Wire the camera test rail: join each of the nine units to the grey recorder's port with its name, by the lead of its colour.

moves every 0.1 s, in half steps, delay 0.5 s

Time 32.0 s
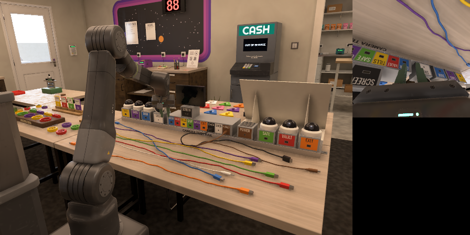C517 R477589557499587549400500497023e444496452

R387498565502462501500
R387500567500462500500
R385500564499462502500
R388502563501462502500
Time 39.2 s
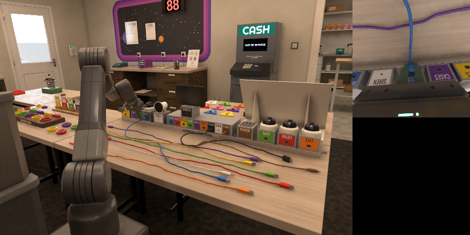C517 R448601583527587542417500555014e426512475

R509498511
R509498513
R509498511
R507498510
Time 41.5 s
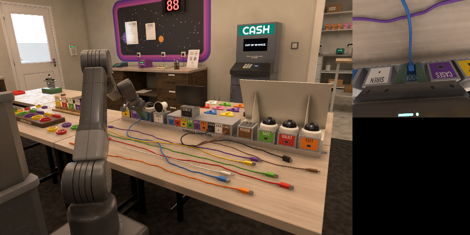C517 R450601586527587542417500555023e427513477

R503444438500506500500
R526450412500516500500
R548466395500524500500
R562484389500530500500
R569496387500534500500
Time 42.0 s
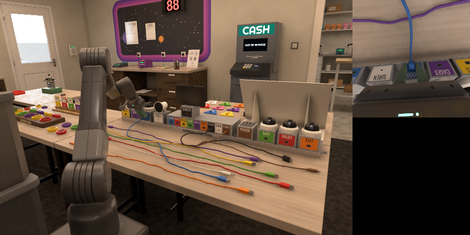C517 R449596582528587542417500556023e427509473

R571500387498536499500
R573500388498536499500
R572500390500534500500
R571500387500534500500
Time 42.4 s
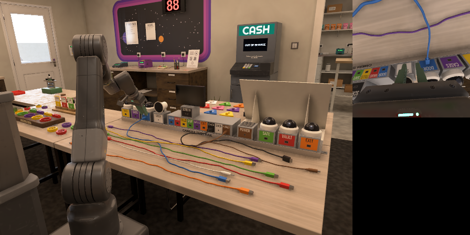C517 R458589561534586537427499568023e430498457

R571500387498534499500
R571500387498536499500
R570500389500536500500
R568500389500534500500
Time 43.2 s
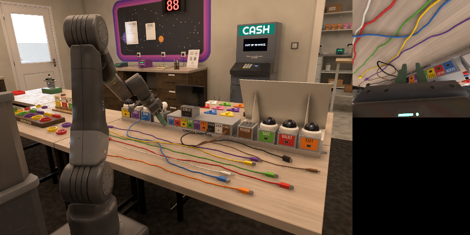C517 R488589514547587516469499595023e437488432

R568500389500534500500
R568500389498534499500
R568502391498534499500
R568500391498534499500
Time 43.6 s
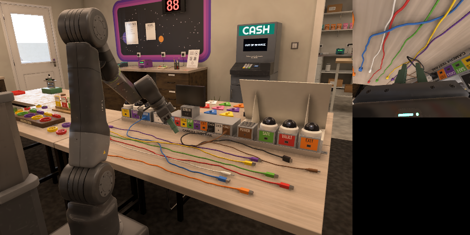C517 R502590490550587503495500600023e439486422

R568500389498536499500
R568504391498536499500
R564518396499534498500
R556534408499532498500
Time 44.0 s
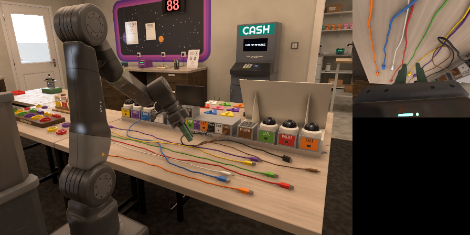C517 R516590467548587491519500598023e440485416

R540552435498528499500
R523562463500522500500
R509552484500512500500
R501532496
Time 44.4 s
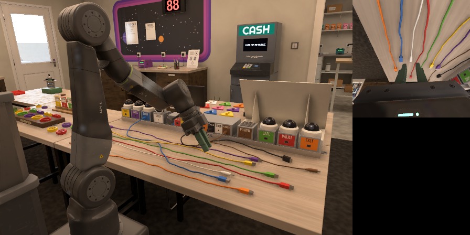C517 R530592443544587478544500590023e444486415

R498514499
hold
hold
hold
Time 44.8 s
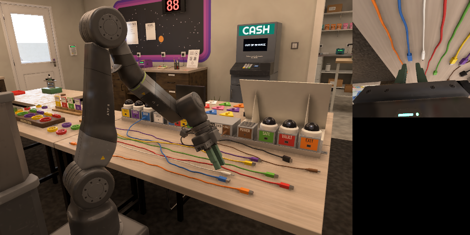C517 R536603433540587472558500582023e455488421

hold
hold
R499500504
hold
hold
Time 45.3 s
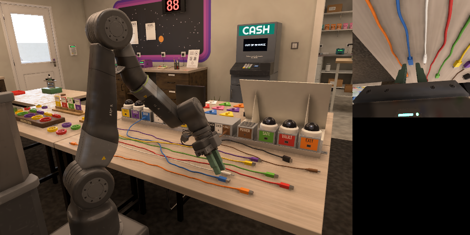C517 R536605433540587471558500582023e456488422

hold
R503512490498498501500
R507524483
R506528487499498502500
R503526497
R500516500
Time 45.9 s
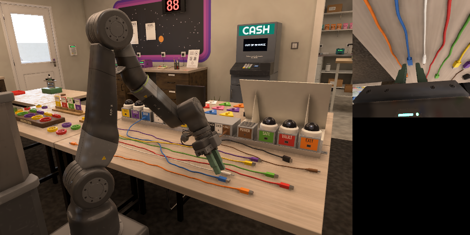C517 R536605434540587471558500582023e456488422

hold
R498500499500500500477
hold
hold
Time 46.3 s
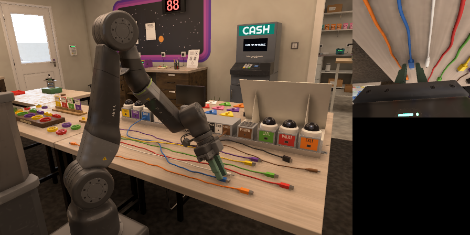C517 R537611432539587471557502582023e461490424

hold
hold
hold
hold
hold
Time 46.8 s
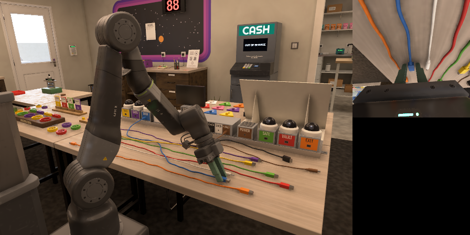C517 R537611432539587471556502583014e461490424

R498486499
R499470502
R502446515500496500500
R506430535500490500500
R510434572500478500500
R517454605500468500500
R520476623500462500500
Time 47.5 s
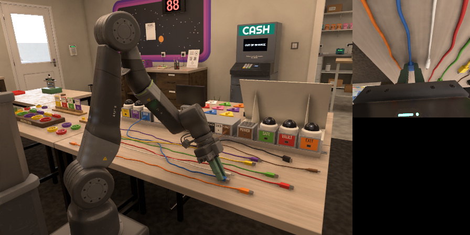C517 R537609432539587471556502583014e459489423

R521492627501460498500
R516498630501458498500
R510500630500458500500
R496498628502458501500
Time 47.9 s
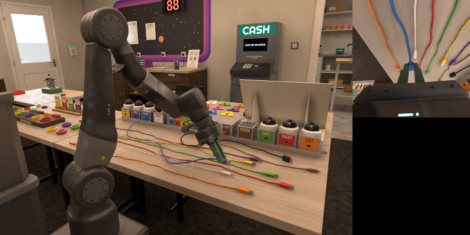C517 R540596446543587477544502590014e453488422

R482498626502458499500
R462496622502458499500
R447498618502458501500
R429498608502458501500
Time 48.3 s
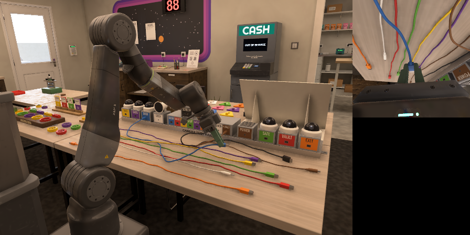C517 R543595474548587490515503599014e457491432

R417498599502458501500
R406496587502460501500
R399496581502460501500
R394498575502458501500
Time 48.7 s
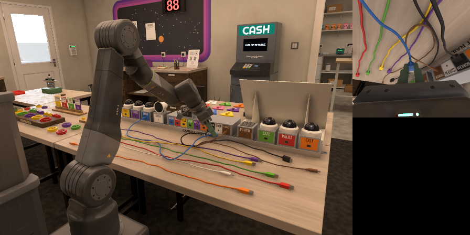C517 R536595500549587506484502599014e456493440

R393498573502458501500
R392498570499458502500
R394500571499460502500
R404508578502462501500
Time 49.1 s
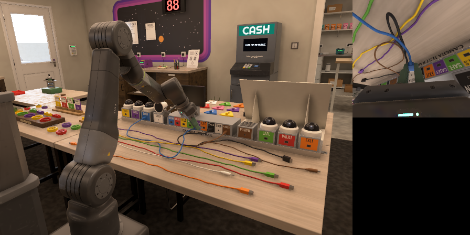C517 R517594520545587521455501589014e449493443

R423516584502464501500
R458524579501472502500
R491530566499482502500
R510526545500492500500
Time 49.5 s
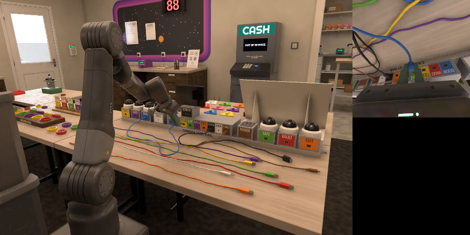C517 R495594536536587534430501572014e443493446

R512516524
R508504507
hold
hold
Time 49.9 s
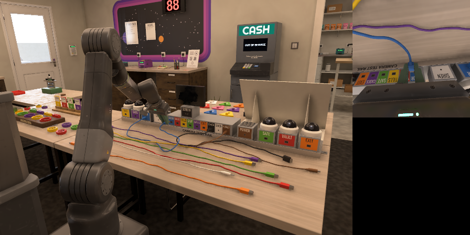C517 R484599553528587540417501556014e441498457

hold
hold
hold
hold
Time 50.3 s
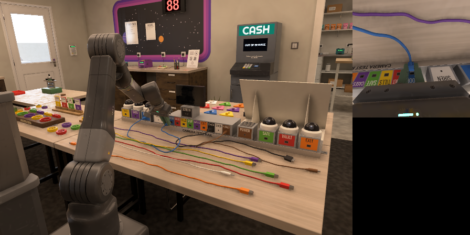C517 R486602556528587541417501555014e443501460

R501498496
hold
hold
R499498498
hold
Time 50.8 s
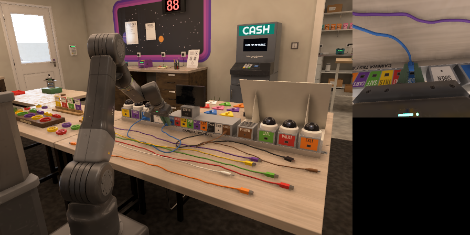C517 R486602556528587541417501555014e443501460

R500498500
R503496505
R506498508502500501500
R506498508
R507498506
R506498508
R506498508
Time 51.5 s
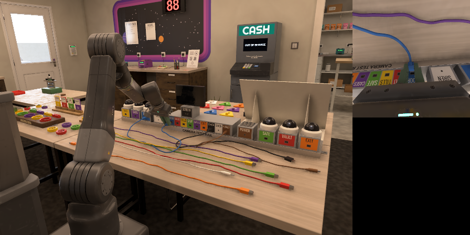C517 R486602556528587541417501555014e443501460

R507500510
R509500513
R509500511
R511500514
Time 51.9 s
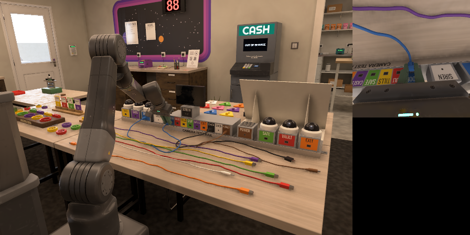C517 R487601558528587542417500555014e443502462

R512500516
R512500516
hold
R508500509
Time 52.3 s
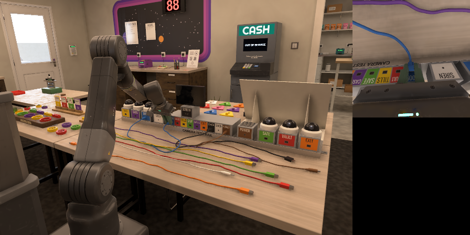C517 R488601560528587541417501555014e444502463

R503500503
R502500501
R499500498
R499500496
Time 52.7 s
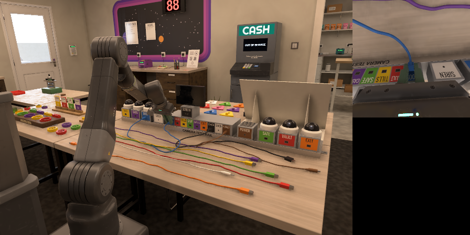C517 R489601561527587540417500555014e444503464

hold
hold
R501500496500500500510
R499500496500500500509
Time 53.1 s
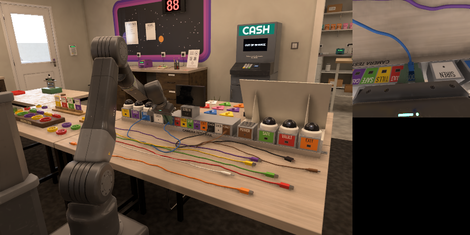C517 R489601561527587541417500555014e444503463

hold
hold
hold
hold
hold
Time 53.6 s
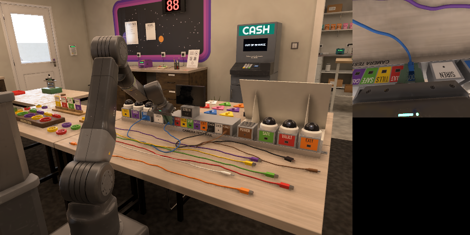C517 R489601561528586542417500555014e444502463

hold
R497488495
R493478490
R480462477500498500500
R465454469500494500500
R441452466500480500500
R423462465500466500500
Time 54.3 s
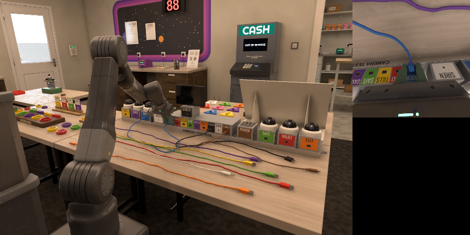C517 R489601560528587542417500555023e444502462

R410476467500454500500
R403488469499448502500
R399496474499446502500
R397498474500444500500
